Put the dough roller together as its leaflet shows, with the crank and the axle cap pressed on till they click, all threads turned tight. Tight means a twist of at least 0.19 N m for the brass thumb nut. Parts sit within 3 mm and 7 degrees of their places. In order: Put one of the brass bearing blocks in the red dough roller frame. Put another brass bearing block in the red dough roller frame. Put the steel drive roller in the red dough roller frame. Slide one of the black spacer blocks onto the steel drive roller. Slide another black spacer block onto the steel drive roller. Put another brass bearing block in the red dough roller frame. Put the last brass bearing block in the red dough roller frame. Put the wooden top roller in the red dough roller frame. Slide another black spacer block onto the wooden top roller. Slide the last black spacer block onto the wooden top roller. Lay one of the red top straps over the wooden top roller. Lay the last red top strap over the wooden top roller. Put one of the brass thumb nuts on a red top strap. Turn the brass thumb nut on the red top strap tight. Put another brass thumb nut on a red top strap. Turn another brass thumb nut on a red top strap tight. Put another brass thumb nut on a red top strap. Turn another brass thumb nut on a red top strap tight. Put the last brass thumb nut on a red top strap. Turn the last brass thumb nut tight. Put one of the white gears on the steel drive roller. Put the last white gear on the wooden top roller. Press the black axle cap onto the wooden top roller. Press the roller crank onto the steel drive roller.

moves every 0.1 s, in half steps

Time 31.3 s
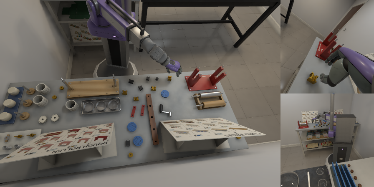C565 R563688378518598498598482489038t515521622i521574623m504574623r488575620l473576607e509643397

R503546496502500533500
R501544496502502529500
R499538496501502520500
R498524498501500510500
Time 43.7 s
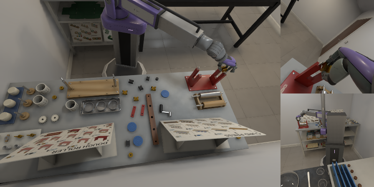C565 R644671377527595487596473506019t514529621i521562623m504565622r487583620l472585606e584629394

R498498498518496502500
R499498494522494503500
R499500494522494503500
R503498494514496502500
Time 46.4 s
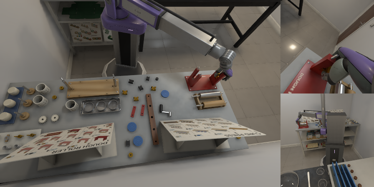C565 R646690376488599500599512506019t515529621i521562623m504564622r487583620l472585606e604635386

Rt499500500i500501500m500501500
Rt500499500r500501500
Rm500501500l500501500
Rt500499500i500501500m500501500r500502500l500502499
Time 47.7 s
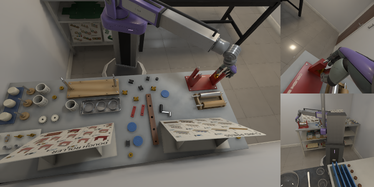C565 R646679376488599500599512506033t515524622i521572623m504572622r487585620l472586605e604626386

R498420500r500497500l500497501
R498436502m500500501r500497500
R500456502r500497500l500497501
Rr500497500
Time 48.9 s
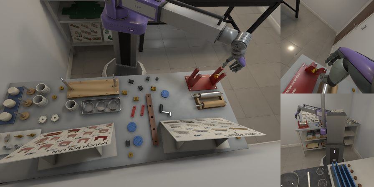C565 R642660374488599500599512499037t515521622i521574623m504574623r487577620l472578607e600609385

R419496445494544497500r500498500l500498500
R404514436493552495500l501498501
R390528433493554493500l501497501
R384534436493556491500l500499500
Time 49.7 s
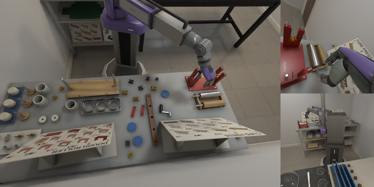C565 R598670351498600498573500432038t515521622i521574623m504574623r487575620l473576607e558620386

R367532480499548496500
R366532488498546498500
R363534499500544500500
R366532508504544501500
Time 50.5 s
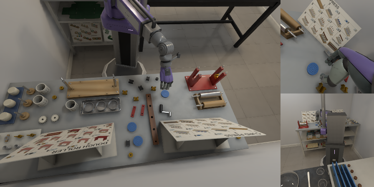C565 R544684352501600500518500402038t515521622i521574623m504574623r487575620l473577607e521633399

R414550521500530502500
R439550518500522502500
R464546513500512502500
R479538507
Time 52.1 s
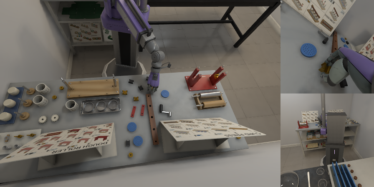C565 R531707356500600501491501400031t515525622i521571623m504571623r487572620l473573607e517650404

R498516502i500501500
hold
Rm500501500
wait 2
Rt500503500i500498500m500497500r500496500l500493500
Rt500504500i500497500m500496500r500494500
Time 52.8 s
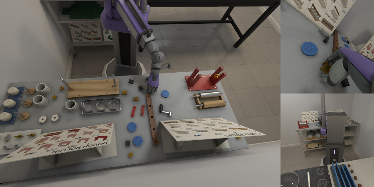C565 R531708356500600501491501400030t515525622i521570623m504570623r487570620l473570607e517652404

Ri500497500m500495500r500494500
Rt500504500i500497500m500496500
Ri500497500
Ri500497500
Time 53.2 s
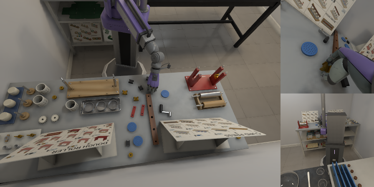C565 R531708356500600501491501400022t515529622i521567623m504566623r487565620l473567607e517652404

Rt500506498r500497500l500497500
Rt502519493i500492498m500495498
Rt504529487i499485496m501491497
Rt503524489i499486496
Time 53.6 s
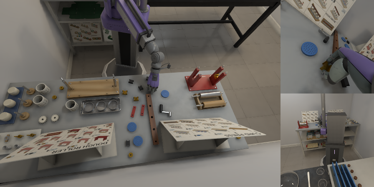C565 R531708356500600501491500400018t516534620i521566623m504566623r488562620l473564607e517652404

Rt502522491i499485496m501490497r500498500l500499500
Rt502520492
Rt501517494i500487497m500491497
Rt501514495i500490498m500493498
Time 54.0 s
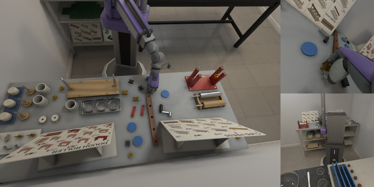C565 R531708356500600500491500400018t516533621i521566623m504565623r488561620l473563607e517652404

Rt500511496i500493498m500494498
Rt500510497r500509500l500507500
Rm500495499r501510500l501516499
Rr501510500l501515499
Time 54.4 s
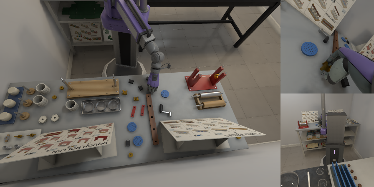C565 R531708356500600500491500400019t515532621i521565622m504565623r488568620l473571607e517652404

Ri500494499r500512500
Rt501512496m500495498r499512500l500505500
Rr499509500l499503500
Rl499504499
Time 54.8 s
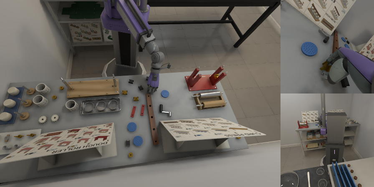C565 R532708356500600500491500400019t515532621i521566623m504565623r487582620l473582606e517652404

Rt501511496
hold
hold
R502480500
R508460503502494500500
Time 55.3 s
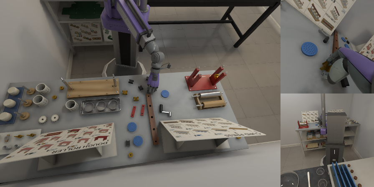C565 R532707356500600501491501400019t516532621i521566623m504565623r487583620l472584606e517651404

R527452508508480501500
R551454513514464502500
R571458516516448502500
R582460521514438502500
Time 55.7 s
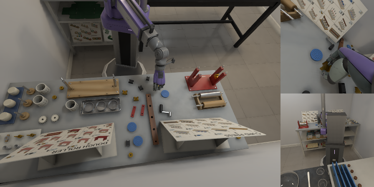C565 R541698358497600508514509401019t516532621i521566623m504565623r487583620l472584606e521642402

R590458522512430498500
R592456525509428495500
R590452522503428490500
R590448522500428488500
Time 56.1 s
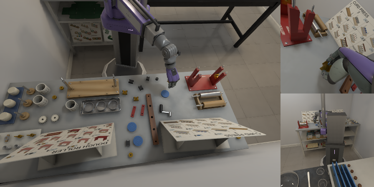C565 R560689363493599511560513421019t516532621i521566623m504565623r487583620l472584606e529635397

R590442522494428485500
R588436522488430482500
R586434524485430478500
R582432523483432477500
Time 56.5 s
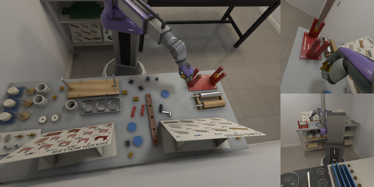C565 R579677367500600502592501460019t516532621i521566623m504565623r487583620l472584606e536627393

R578432521479438475500
R570438518479446475500
R558450516481454477500
R546462514483462479500
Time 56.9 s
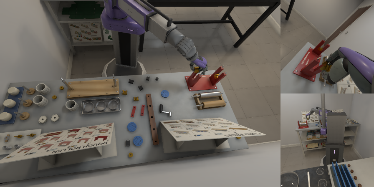C565 R593666369515598491599485496019t516532621i521566623m504565623r487583620l472584606e542621390

R533482511486474482500
R523498507490484486500
R512502504495492493500
hold
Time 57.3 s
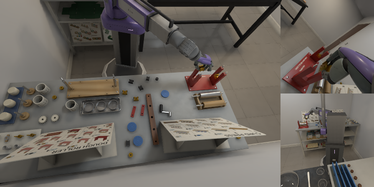C565 R600663371527595486596475515019t516532621i521566623m504565623r487583620l472584606e544623390

hold
hold
R498518502500498500500
R495538503500496502500
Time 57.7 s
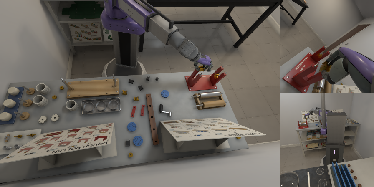C565 R600666371527595486595475517019t516532621i521566623m504565623r487583620l472584606e544624389

R496536501
R498522502
R497508504
R497502508
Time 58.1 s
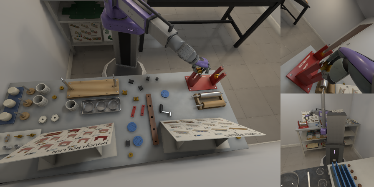C565 R600671371527595486595476517019t516532621i521566623m504565623r487583620l472584606e544628389

R497498504508498501500
R498498498518494502500
R499498494524494503500
R501500494522494503500
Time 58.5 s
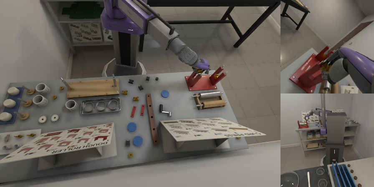C565 R600671371525597499595475517019t516532621i521566623m504565623r487583620l472584606e545629384

R503500496514496502500
R504498499506498503500
R504498501501500510500
R504498501498500518500
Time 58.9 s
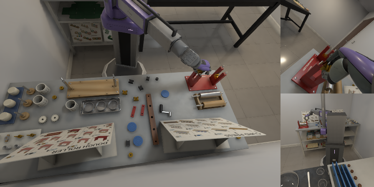C565 R601671371520598503596480518019t516532621i521566623m504565623r487583620l472584606e548628381

R504498501495500522500
R504500503495500524500
R504502503497500524500
R504506503497500522500
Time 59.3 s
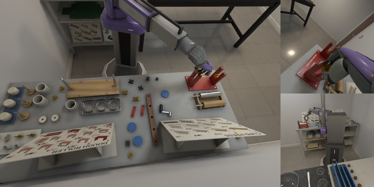C565 R602672371504600501598496518019t516532621i521566623m504565623r487583620l472584606e555624381

R502514502498500514500
R500522502499500506500
R498534502499500504500
R498544502499500506500
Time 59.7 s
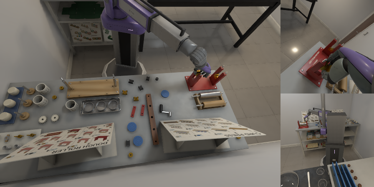C565 R602679371498600500598502518019t516532621i521566623m504565623r487583620l472584606e559627381

R500548502497500508500
R500546502497500510500
R500536502496500512500
R500526502498500512500
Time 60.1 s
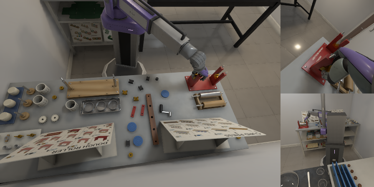C565 R602688371490600498598510518019t516532621i521566623m504565623r487583620l472584606e562633382

R500518502499500508500
R498510502
R498504502
hold
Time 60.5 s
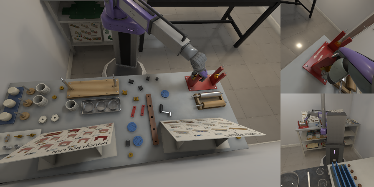C565 R602690371488599498598512518019t516532621i521566623m504565623r487583620l472584606e564635382

hold
Rt500506498i500497499m500498499
R500500502t500499500i500499500m500500501
Ri500501500m500501500r500501500
R498498500l500501500
R496494499t500500499i500501500m500501500r500502500l500502499
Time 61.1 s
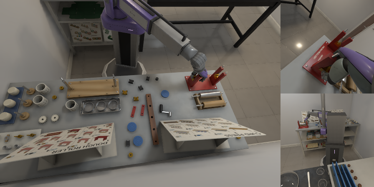C565 R602690371488599498598512518022t516530621i521567623m504566623r487583620l472584606e564635382

Rt500499500i500502500m500502500r500502500
R498494502t500496500i500504500m500504500r500504500l500504499
R498494502r500502500l500502499
R498484502t500496501m500504500
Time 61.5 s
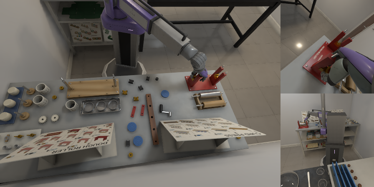C565 R602689371488599498598512518029t516527621i521571623m504570623r487587620l472588605e564635382

R498472500t500497501r500499500l500498501
R498452500t500497500r500498500
R498436500t500498500i500501500r500497500l500497501
R498422502r500497500
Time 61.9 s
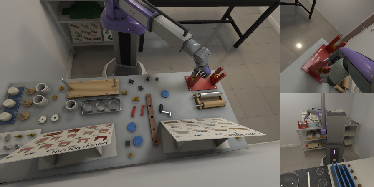C565 R602679371488599498598512518033t515524622i521572623m504572623r487584620l472585606e563627382

R500420502r500497500l500498501
R500428502r500497500l500498501
R498444500r500497500l500497501
R498470500r500497500
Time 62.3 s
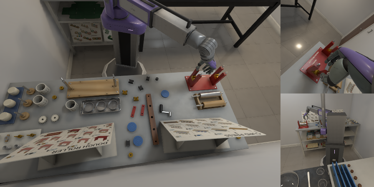C565 R602665371488599498598512518034t515523622i521572623m504572623r487581620l472582606e564615382

R498488500l500497501
Rr500497499
Rl500497501
Rr500497500
R498498502t500499500i500502500
Rt499492502i500510501m501505501r500494499l500498500
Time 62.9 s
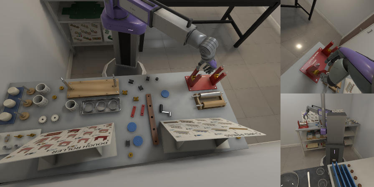C565 R602665371488599498598512518034t515523622i521573623m504572623r487576620l472578607e564614382

Rt499481502i501520499m501516502r501483495l502487500
Rt500474501i502525497m502526501r502468479l506467490
Rt501475499i502521496m502526499r503464465l508461474
Rt501485498r503475467l507472467
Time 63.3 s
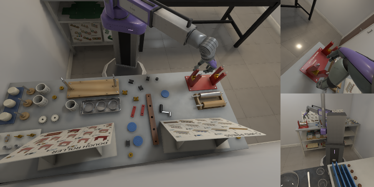C565 R602665371488599498598512518086t515497624i523599621m506598624r489542599l478545597e564614382

Rt500493498l503490477
Rl502498489
Rr500499497l502499496
R500488500500502500500t500503500i500497501m500497500l502499496
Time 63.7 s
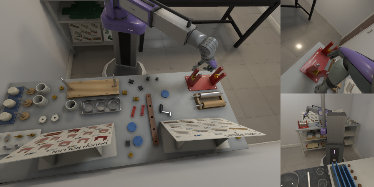C565 R602665371488599498598512518093t515490622i524604619m506605623r491531579l481533574e564614382

R500472498500506502500t500507500i500494502m500494500
R505464493501516506500t500509500i500491503m500491500
R510468487505528511500t500510500i500490503m500490500
R515482480504540515500t500510500i500490502m500489500l501500500
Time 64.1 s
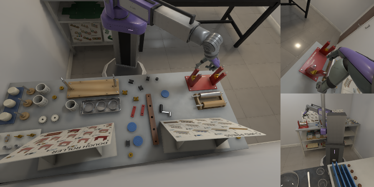C565 R603659370484599501598516507080t515500622i524594622m506595623r491531578l481533571e566608381

R520496474504550517500t500511500i500490501m500489500
R524504471502558514500t500504500i500498500m500499499
R528512470500562514500t501517499i499492501m500493499r500499497l501499498
R531518466496566512500t500497500i500498500m500497500r500501500l501500500
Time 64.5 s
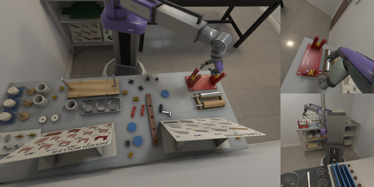C565 R608660364475596512591527469060t515512622i523586623m506587623r491531578l481532570e575607380

R533522464493568509500t500498500i500497500m500496500r500501500
R535524462491568505500t499497500i501501499
R538524461488566500500
R540526461486564496500t500509499i500498500m500495499r500499499l501500500
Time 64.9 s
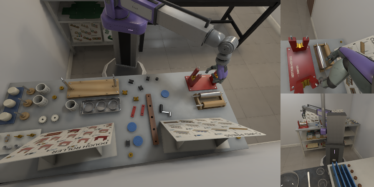C565 R615665356479596519564529429057t515512622i524583623m506583623r491532578l482532570e586611380

R544530460483564494500t500501500i500499500m501500500r500499500
R542542459481562491500m500501500
R541556463480556487500i500501500l500500501
R532568470484542488500t500498500
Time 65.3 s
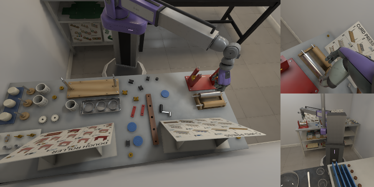C565 R625674347492599514528516405055t515513622i524583623m506583622r491531578l482532570e597621381

R521570483489526490500
R511562491493516495500
R502548498
R500528500
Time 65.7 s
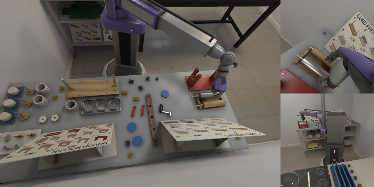C565 R628687344498600510515510402056t515512622i524583623m506583622r491531578l481532571e601633381

R498512502
hold
hold
hold
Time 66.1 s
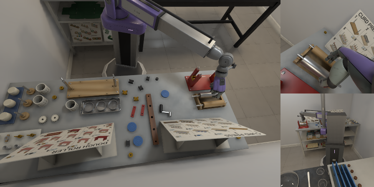C565 R628689344498600509516510402056t515512622i524583623m506583622r491531578l481532571e601635382

R498516500498502498500t500501500
R500534500498504498500t501508499i500496500m500496500r500500498l501500499
R500548500t500501500i500499500m500499500r500500499l501501500
R500550500t500504500i500498500m500498500
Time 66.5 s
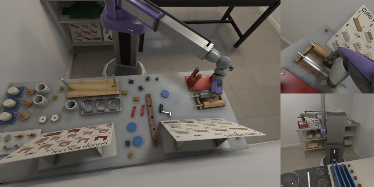C565 R629695344499600509514509401049t515516622i524581623m506581622r491531578l482532570e601641382

R498544500t501514498i499493500m500493499r500499497l501500498
R498528500498500500500t500499500i500499500m500499500r499500500l500500501
R498514502m500502501r500500501
Rt499492501m500504501
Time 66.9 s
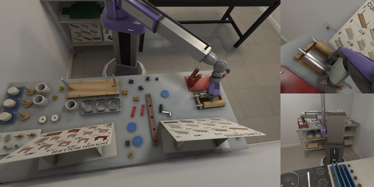C565 R629702344499600508514508401048t515516622i524579623m506580623r491531578l481532570e601647382

Rt500496500
Rt500499500i500501500
hold
hold
Rt500501500i500498500m500498500
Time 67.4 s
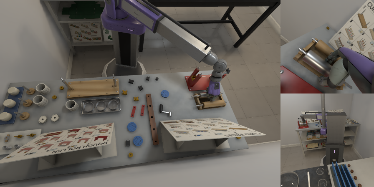C565 R629702344499600508514508401051t515514622i524580623m506581623r491531579l481532571e601647382

Rt500504500i500495500m500495500
Rt500505500m500495500
Ri500495500m500495500
Ri500495500m500495500
